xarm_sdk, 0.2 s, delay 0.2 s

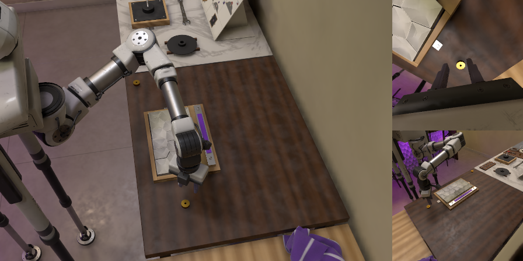R 592 -219 75, 0 0 -100, 72 -69 -1, 41. Base. Camera 413 -822 1154, 20 59 -78, 95 -31 0
arm.set_servo_cartesian([591.7, -218.6, 74.6, -179.7, 0.0, 46.4])
arm.set_gripper_position(319)
base.move(0.0, 0.0, 0.0)

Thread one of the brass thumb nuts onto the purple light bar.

arm.set_servo_cartesian([563.9, -240.8, 49.6, -179.6, -0.1, 30.7])
base.move(0.0, -0.1, 0.0)
